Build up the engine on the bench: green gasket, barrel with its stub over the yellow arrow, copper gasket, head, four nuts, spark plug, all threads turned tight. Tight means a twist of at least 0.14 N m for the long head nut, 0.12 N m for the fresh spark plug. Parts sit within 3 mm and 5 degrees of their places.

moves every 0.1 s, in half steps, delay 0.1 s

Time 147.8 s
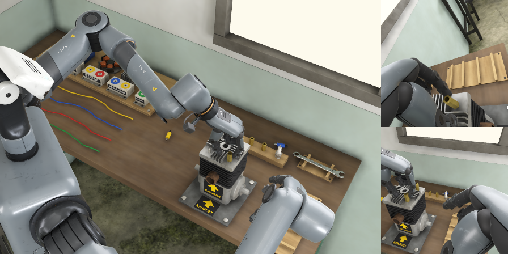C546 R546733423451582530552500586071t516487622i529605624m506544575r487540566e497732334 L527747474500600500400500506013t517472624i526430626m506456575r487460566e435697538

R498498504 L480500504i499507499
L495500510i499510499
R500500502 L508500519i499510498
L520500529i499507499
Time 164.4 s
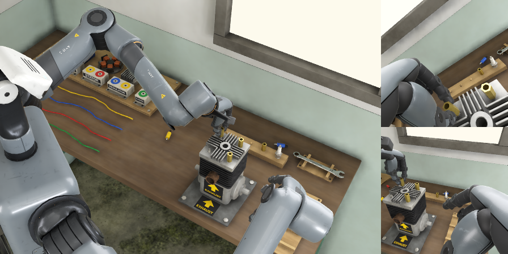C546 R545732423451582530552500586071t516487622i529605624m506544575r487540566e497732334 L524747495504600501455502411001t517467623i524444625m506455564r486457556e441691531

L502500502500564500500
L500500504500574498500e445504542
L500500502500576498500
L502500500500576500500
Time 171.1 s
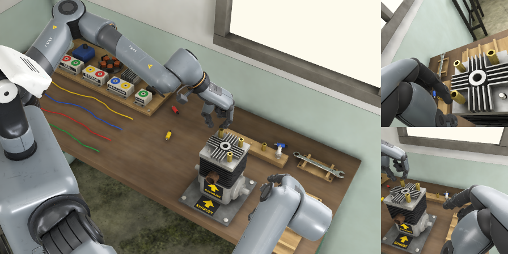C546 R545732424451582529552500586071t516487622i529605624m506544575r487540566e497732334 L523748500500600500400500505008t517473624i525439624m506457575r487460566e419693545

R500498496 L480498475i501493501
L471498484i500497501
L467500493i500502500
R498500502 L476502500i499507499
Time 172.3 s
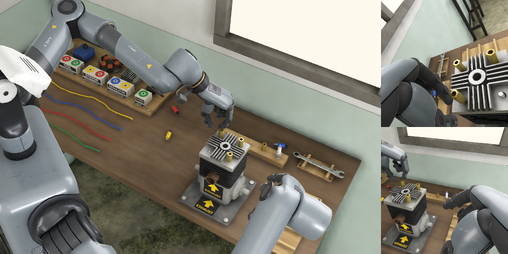C546 R545732424451582529552500586071t516487622i529605624m506544575r487540566e497731334 L522748500500600500400500505008t517473624i525440623m506457575r487460566e419692545

L482498473i501492502
R496496496 L471496482
R496498500 L467500491i500502500
R498500502 L492502501i499506499
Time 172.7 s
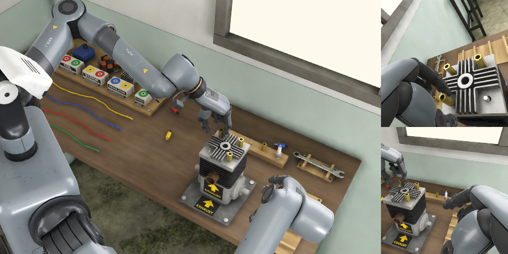C546 R546732423451582530552500586071t516487622i529605624m506544575r487540566e497732334 L519748495500600500400500505015t517473624i526425627m506457575r487460566e419692545

L535502507i499510498
L547502510i499509498
L529500510
Li500501500
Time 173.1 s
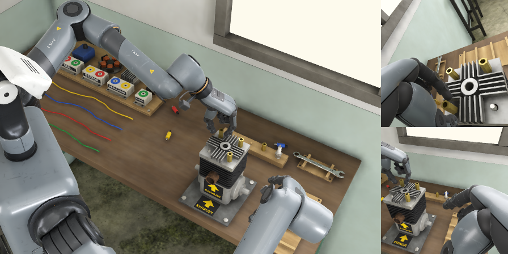C546 R546732423451582530552500586071t516487622i529605624m506544575r487540566e497732334 L525748495500600500400500505010t517473624i525435625m506457575r487460566e422693544

L498498502i500499500
R498498500 Li500498500
hold
hold
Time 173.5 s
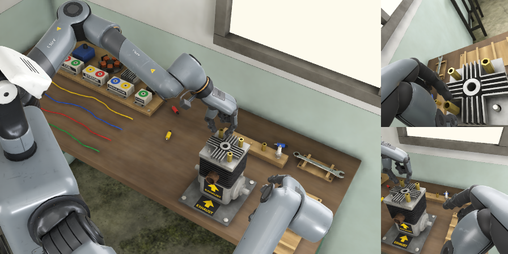C546 R545732423451582530552500586071t516487622i529605624m506544575r487540566e497732334 L524748496500600500400500505011t517473624i525435624m506457575r487460566e423693544

hold
hold
hold
L494498506
L489498511
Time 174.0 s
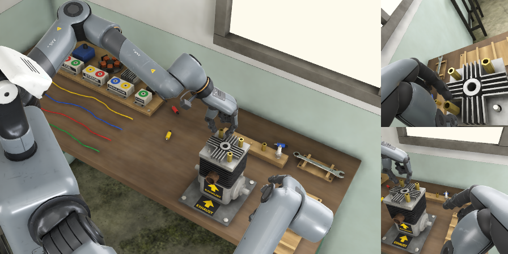C546 R546732423451582530552500586071t516487622i529605624m506544575r487540566e497732334 L524748496500600500400500505011t517473624i525434624m506457575r487460566e423693544

L478498502
L471500488
L469500486i500503500
L469500488i499508499e484492503
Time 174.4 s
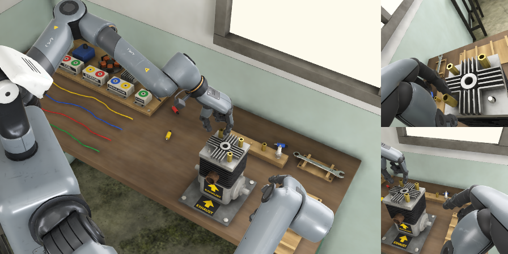C546 R546732423451582530552500586071t516487622i529605624m506544575r487540566e497732334 L520748496501600500400501505015t517473624i526426626m506457575r487460566e419693545

L478500500i499512499e486492503
L491500513i499513498
L508502521
L522502526i500503499
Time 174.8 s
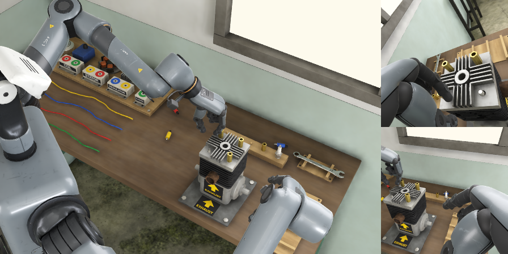C546 R545732423451582530552500586071t516487622i529605624m506544575r487540566e497731334 L517748495500600500400500505009t517473624i525439624m506457575r487460566e416692546

L532504520i500497501
L535504511i501492502
L526504496i501488504
L511504481i501486504
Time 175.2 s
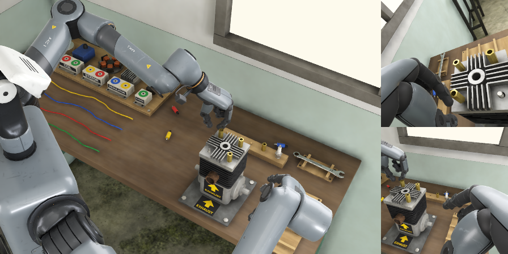C546 R545732424451582529552500586071t516487622i529605624m506544575r487540566e497731334 L522748500500600500400500505006t517473624i524443623m506457575r487460566e418693546

R500500496 L492500475i501490502
L474498474i501494501
L469498484i500498500
R498498502 L472500496i500502499
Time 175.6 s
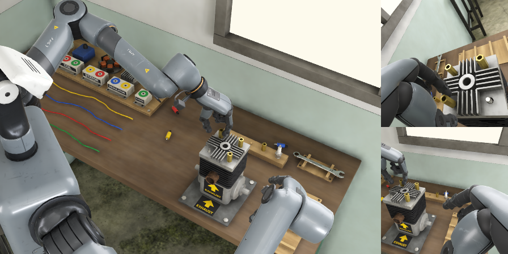C546 R546732423451582530552500586071t516487622i529605624m506544575r487540566e497731334 L520748495500600500400500505014t517473624i526427626m506457575r487460566e419693545

L482502505i499506499
R500500502 L495502512i499509498
L508500521i499508499
R500500504 L518500531i499508499e502496498
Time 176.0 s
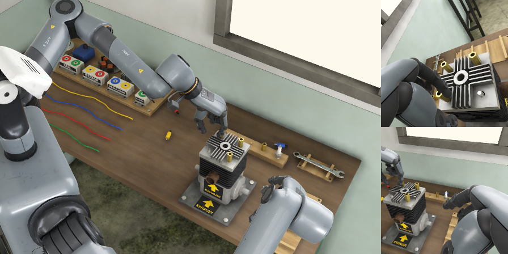C546 R545732423451582530552500586071t516487622i529605624m506544575r487540566e497731334 L517748494500600500400500506012t517473624i525432625m506457575r487460566e417693546

L531500534e512498495
L537500535e519500492
L529500532
R503502512 L518500525i501491502
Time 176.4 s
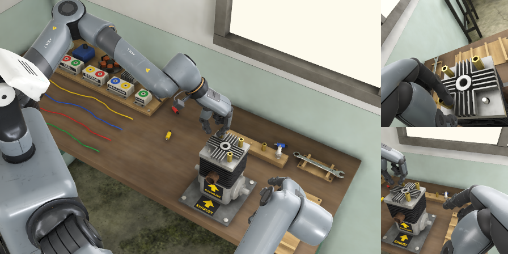C546 R545732422451582530552499585071t516487622i529605624m506544575r487540566e497731334 L521748494499600499400500508005t517473624i524445622m506457575r487460566e420693545

L501500518i501487503
L489500511i501485503
L483500507i501485503
R500500500 L480502506i501488502
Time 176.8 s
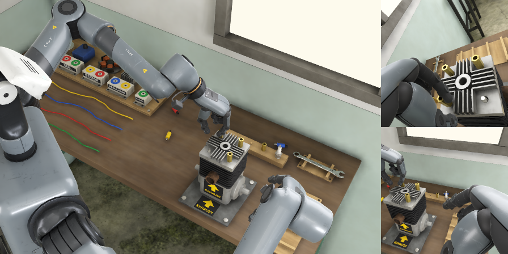C546 R545732423451582530552500586071t516487622i529605624m506544575r487540566e497731334 L519748494500600500400500506010t517473624i525437624m506457575r487460566e419693545

R500500500 L489502509i501493501
R500500498 L499502512
L512502519i500501500
L522502528i500502500
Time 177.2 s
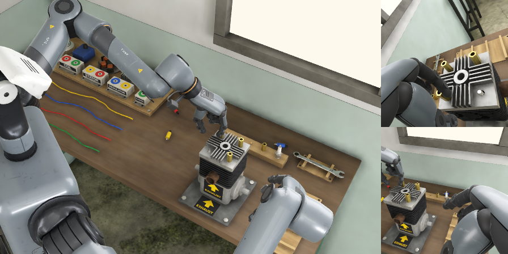C546 R545732423451582530552500586071t516487622i529605624m506544575r487540566e497732334 L517748495500600500400500506014t517473624i526429625m506457575r487460566e416693546

L533502534i500501500
R505502508 L539502535
R505504512 L533502532
R505504514 L518500525i501489503
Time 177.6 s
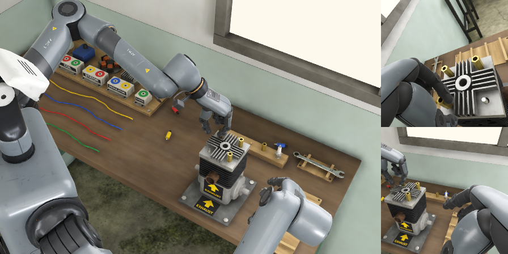C546 R545732421451582530552499585071t516487622i529605624m506544575r487540566e496732333 L521748494499600499400499508007t517473624i524443623m506457575r487460566e420694545

R505502514 L499502516i501489502e494492500
L478502496e486490503
L469502486i500503500
R495498492 L477500486i499509499
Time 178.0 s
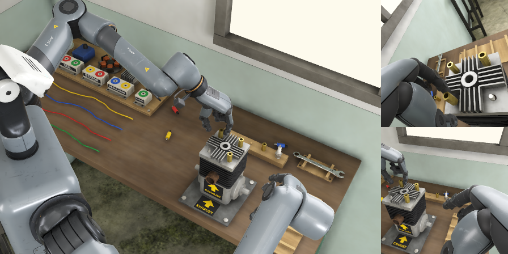C546 R546732424451582529551500586071t516487622i529605624m506544575r487540566e497731334 L520748496500600500400500505016t517473624i526424626m506457575r487460566e419692545

R498500494 L514500495i499513498
L544500505i499514498
L541500509i499509498
hold
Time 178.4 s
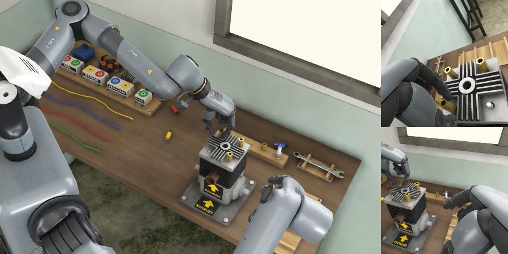C546 R545732423451582530552500586071t516487622i529605624m506544575r487540566e497732334 L524748495500600500400500505010t517473624i525436625m506457575r487460566e422693544

R498498502 L500500502i500499500
Li500496501
Li500496501
Li500497501
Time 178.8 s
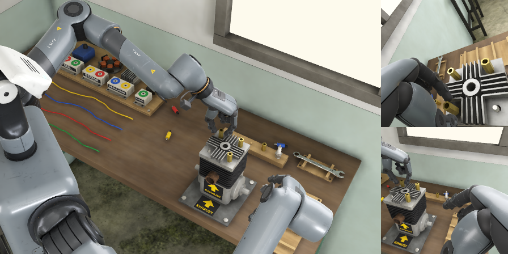C546 R545732423451582530552500586071t516487622i529605624m506544575r487540566e497731334 L525748495500600500400500505010t517473624i525436624m506457575r487460566e423693544

R502502500 L502500500
Li500499500
L496498504
L491496513
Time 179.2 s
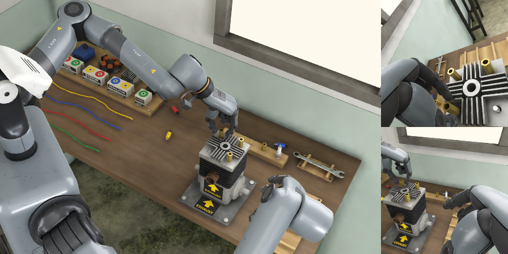C546 R546732423451582530552500586071t516487622i529605624m506544575r487540566e497732334 L525748495500600500400500505011t517473624i525435625m506457575r487460566e423693544

L483496507
L475498492
L471500486
L469500486
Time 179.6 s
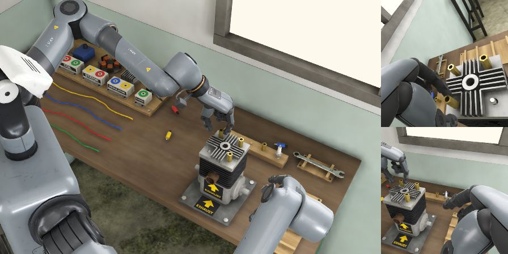C546 R546733423451582530552500586071t516487622i529605624m506544575r487540566e497732334 L521748496501600500400501505014t517473624i526428626m506457575r487460566e420693545

L474500496i499510499
L485500509i499511498
L501500518i499509498
L518502525
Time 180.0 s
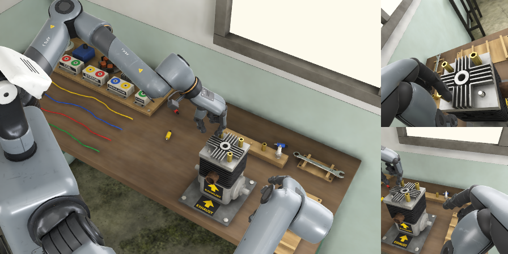C546 R545732423451582530552500586071t516487622i529605624m506544575r487540566e497732334 L517748495500600500400500506010t517473624i525437624m506457575r487460566e417693546

L530502524i500499500e512496495
L535504515i501494502
L530504504i501489504
L515504489i501486504
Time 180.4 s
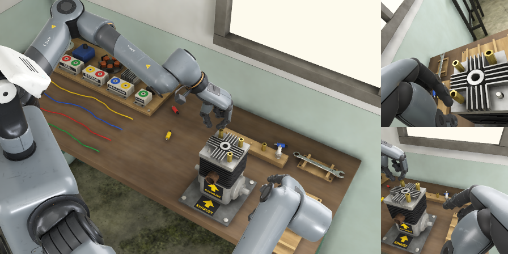C546 R545732424451582530552500586071t516487622i529605624m506544575r487540566e497731334 L522747500500600500400500505005t517473624i524446622m506457575r487460566e418692545

R502500496 L498502476i501488503
L480498473i501493501
L471498482i500498500
R498498504 L469500492i500502499
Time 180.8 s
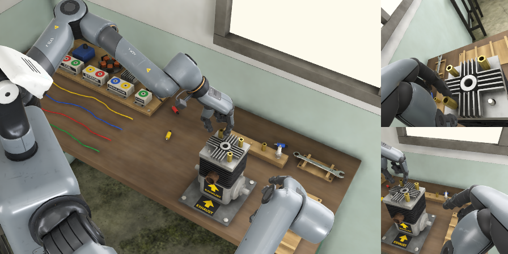C546 R546732423451582530552500586071t516487622i529605624m506544575r487540566e497731334 L521748495500600500400500505014t517473623i526428626m506457575r487460566e420692545

L478502502i499506499
L489502509i499509499
R498500500 L503500518i499507499
R498500502 L516500525i500505499
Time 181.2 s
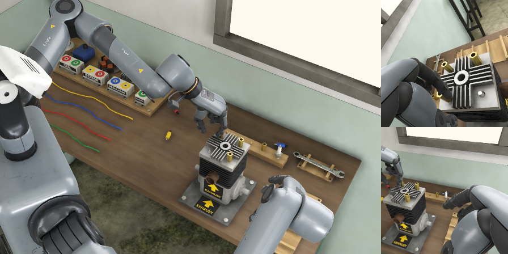C546 R546732423451582530552500586071t516487622i529605624m506544575r487540566e497731334 L517748494500600500400500506012t517473624i525432625m506457575r487460566e417692546

L526500530
L535500535500496500500
L533500534i500496501
R505502512 L524498526i501490503
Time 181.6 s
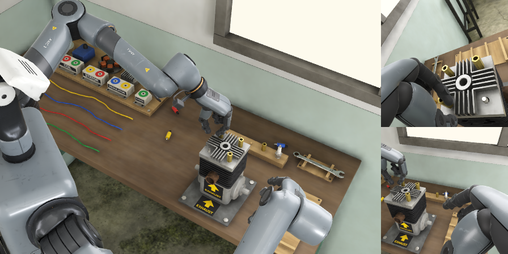C546 R545732422451582530552499585071t516487622i529605624m506544575r487540566e496731333 L521748494499600499400499508005t517473624i524446621m506457575r487460566e419693545

L510498519i501485504
L495500512i502482505e490490501
L485500509i502481505
R500502502 L482502505i502482504
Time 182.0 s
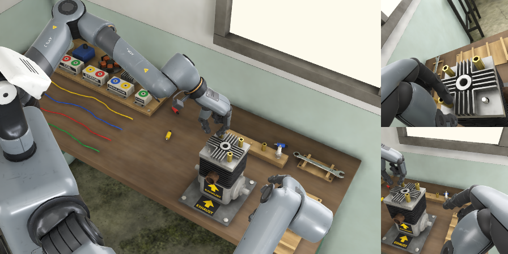C546 R545732423451582530552500586071t516487622i529605624m506544575r487540566e497731334 L519748494500600499400500506008t517473624i525440624m506457575r487460566e419692545

R500500500 L506502506i501487502
R502500498 L545502507
L553502510
L531504506i500500499
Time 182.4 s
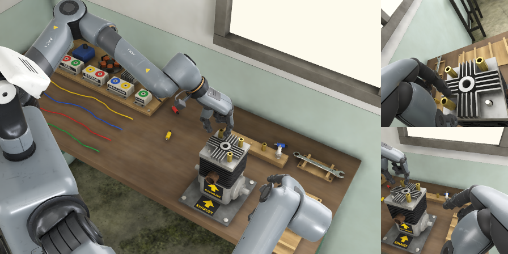C546 R545732423451582530552500586071t516487622i529605624m506544575r487540566e497732334 L523748495500600500400500505015t517473624i526425627m506457575r487460566e420692545

Li499508499
Li499508499
L496498500i499506499
hold
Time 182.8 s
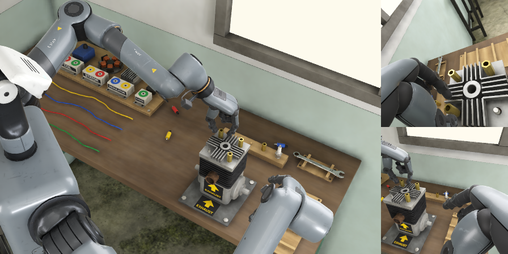C546 R545732423451582530552500586071t516487622i529605624m506544575r487540566e497732334 L525748495500600500400500505012t517473624i525432625m506457575r487460566e423693544

R502502502 L502502502i500501500
L500500504
hold
hold
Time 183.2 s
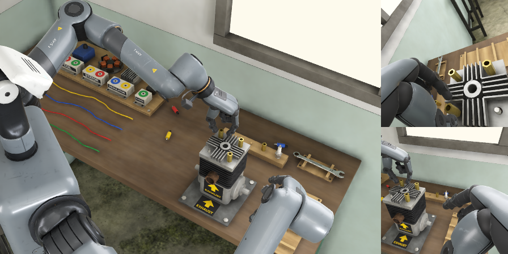C546 R546732423451582530552500586071t516487622i529605624m506544575r487540566e497732334 L525748495500600500400500505011t517473624i525434625m506457575r487460566e423693544

L500500500
hold
hold
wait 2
L492500507
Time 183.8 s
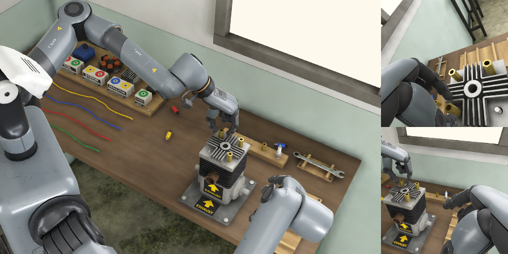C546 R546732423451582530552500586071t516487622i529605624m506544575r487540566e497732334 L525748496500600500400500505011t517473624i525434625m506457575r487460566e423693544

L487500511
L478500502
L471500488
L471500488
